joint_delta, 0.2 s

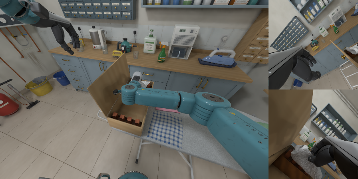R joints 78 2 -89 87 -3 -97 93, 596 28 1038, 60 -12 -79, 77 -16 61, 0, tips 17 41 123, 21 56 125, 4 56 125. L joints 106 61 -60 113 72 -92 46, 501 296 1268, 21 0 -98, -98 0 -21, 30, tips 15 -24 124, 21 -69 126, 4 -69 126. Torso joints 334. Base. Head 6 43. Camera 141 8 1395, 73 7 -68, 10 -99 0

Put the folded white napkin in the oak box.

R479496487514482481513500t501518492i499484493m500493497 L500500500500500500500501t500500500i500501500m500500500
